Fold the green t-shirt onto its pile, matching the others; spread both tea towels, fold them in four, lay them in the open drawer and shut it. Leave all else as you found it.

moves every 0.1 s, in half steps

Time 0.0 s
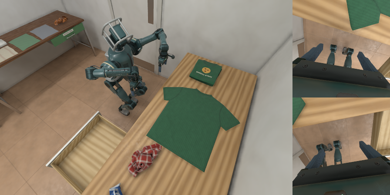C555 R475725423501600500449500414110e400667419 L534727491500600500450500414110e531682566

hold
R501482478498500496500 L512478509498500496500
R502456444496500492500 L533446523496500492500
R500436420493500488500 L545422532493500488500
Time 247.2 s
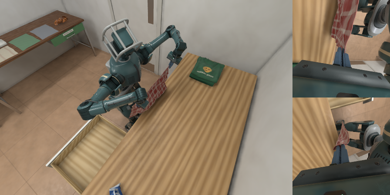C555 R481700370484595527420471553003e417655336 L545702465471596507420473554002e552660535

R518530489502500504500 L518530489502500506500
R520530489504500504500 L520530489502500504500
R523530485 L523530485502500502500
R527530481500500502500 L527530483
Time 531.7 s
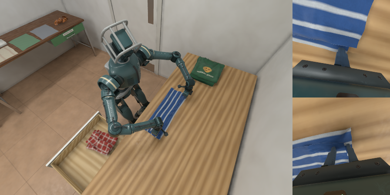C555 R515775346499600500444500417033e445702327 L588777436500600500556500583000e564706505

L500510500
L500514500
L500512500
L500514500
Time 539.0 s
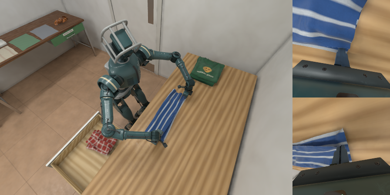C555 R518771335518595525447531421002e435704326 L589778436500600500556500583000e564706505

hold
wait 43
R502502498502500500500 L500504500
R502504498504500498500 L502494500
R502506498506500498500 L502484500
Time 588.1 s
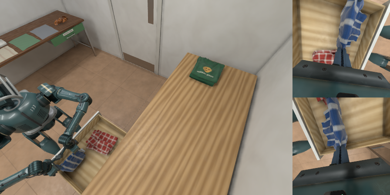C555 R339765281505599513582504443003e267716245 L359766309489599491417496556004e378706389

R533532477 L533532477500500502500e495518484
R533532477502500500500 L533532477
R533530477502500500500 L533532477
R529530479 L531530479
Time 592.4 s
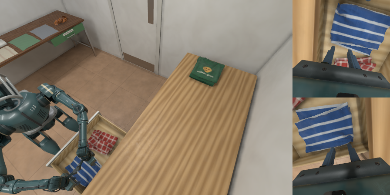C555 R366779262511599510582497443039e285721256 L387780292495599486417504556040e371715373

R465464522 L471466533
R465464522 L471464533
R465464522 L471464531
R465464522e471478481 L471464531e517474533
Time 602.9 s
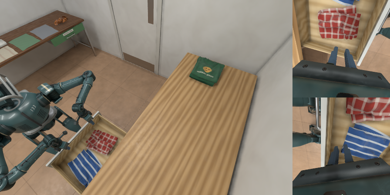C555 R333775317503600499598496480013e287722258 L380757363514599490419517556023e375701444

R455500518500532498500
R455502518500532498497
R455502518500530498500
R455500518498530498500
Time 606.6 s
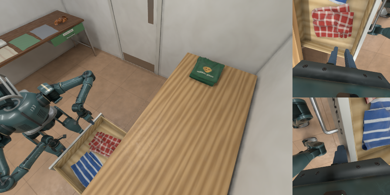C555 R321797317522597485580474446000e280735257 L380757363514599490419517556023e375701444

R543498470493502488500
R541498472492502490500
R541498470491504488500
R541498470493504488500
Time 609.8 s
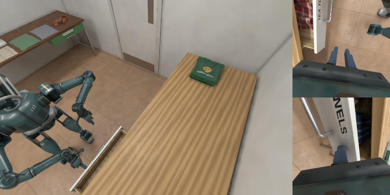C555 R374798282560569460557428460000e287732261 L380757363514599490419517556023e375701444

R541492466491502488500
R537492468494504490500
R527492475
hold
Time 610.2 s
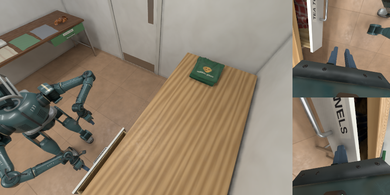C555 R380798278563565457553424463000e288733262 L380757363514599490419517556023e375701444

hold
hold
R511492485496502494500
R515492481
R517492479496502494500
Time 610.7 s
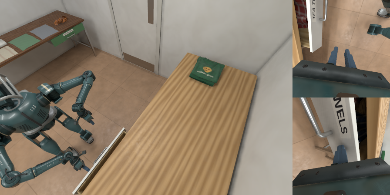C555 R381798277564564457552423464000e288734262 L380757363514599490419517556023e375701444

R519492479496502494500
R519490477496504494500
R519490477496504494500
R519490477496504492500
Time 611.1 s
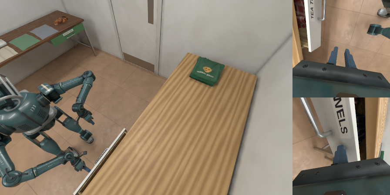C555 R383798276565562457551422464000e289734263 L380757363514599490419517556023e375701444

R519490477494504492500e508494506
R519490477
R519490475496502494500
R517490475496502494500
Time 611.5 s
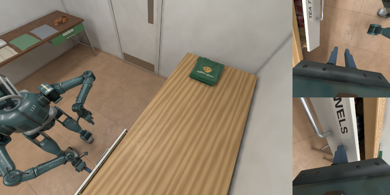C555 R385798275566561456550420466000e290733264 L380757363514599490419517556023e375701444

R517490475494504492500
R517490475
R517488473494504494500
R517488473494504494500
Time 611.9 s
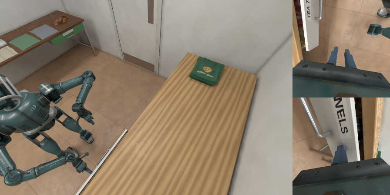C555 R387798273567559455548419467000e290734265 L380757363514599490419517556023e375701444

R517488473494504492500
R517488473
R517488473496504492500
R517488471
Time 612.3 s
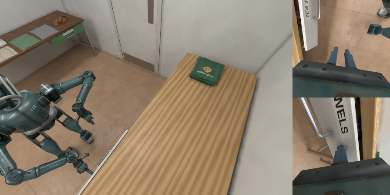C555 R389798272569556455547417469000e291735265 L380757363514599490419517556023e375701444

R519488471496506494500
R519488471
R517488471
R515488473494504494500
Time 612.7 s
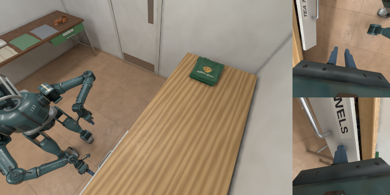C555 R391798270569556454546417469000e292735267 L380757363514599490419517556023e375701444

R517488471
R517488471
R517488471
R515488473496506494500
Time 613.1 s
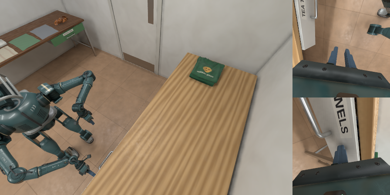C555 R393798269570554454545416470000e293735268 L380757363514599490419517556023e375701444

R517490471
R517490471
R517490471496504496500
R521490467496504494500
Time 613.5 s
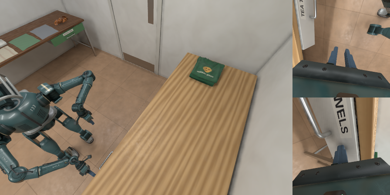C555 R394798268570554453544416470000e293736268 L380757364514599490419517556023e375701444

R500502498500500500500
hold
R502502500
hold
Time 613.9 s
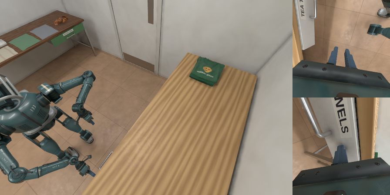C555 R394798268570554454545416470000e293736268 L380757363514599490419517556023e375701444

hold
hold
R484494511502502502510 L500500500500500500505
R467488519502502504511 L500500500500500500511
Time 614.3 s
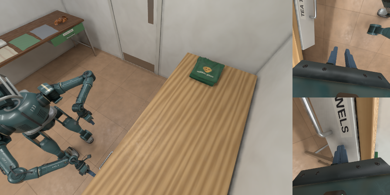C555 R392797270569555453545416469004e292736268 L380757363514599490419517556029e375701444

R457484526502502504500
R455482526504502506514e481482475 L500500500500500500507
R447474518506500510500e477472467
R436466509509500514513e466462457 L500500500500500500508
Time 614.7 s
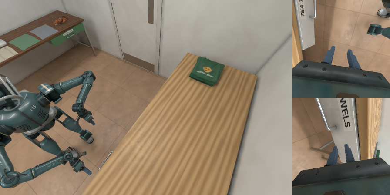C555 R382793274566560455550420466026e288732262 L380757363514599490419517556044e375701444

R432462505511500516500
R432460507513500517513 L500498500500500500507
R432460507513500517500
R432460505511500518514 L500500500500500500507
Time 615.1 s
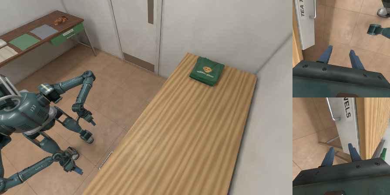C555 R367784275558571460558430459048e280725253 L380757363514599490419517556059e375701444

R432460505511500518500
R432460507511500518513 L500500500500500500508
R430460507513500517500e461458476
R430460507513500517513e459462478 L500500500500500500507
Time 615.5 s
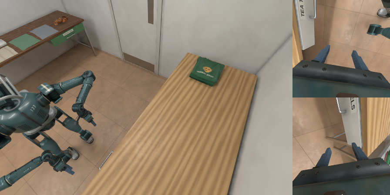C555 R353776276549580467566441454070e272717247 L380757363514599490419517556074e375701444

R430460505511500518500e455464478
R434462505511500518500
R460476504
hold
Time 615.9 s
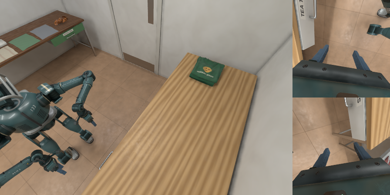C555 R342770277542586471571449451077e264711244 L380757363514599490419517556077e375701444

R498500500500500502500
hold
hold
hold
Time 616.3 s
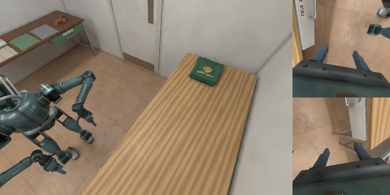C555 R342770277541587471571450451077e264711244 L380757363514599490419517556077e375701444

hold
hold
hold
hold
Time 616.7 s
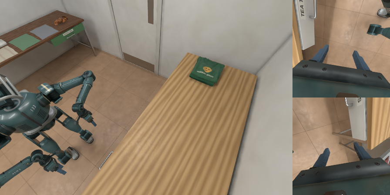C555 R342770277541587471571450451077e264711244 L380757363514599490419517556077e375701444

hold
hold
hold
hold
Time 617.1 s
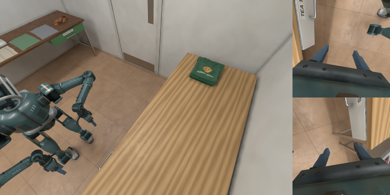C555 R342770277541587471571450451077e264711244 L380757363514599490419517556077e375701444

done
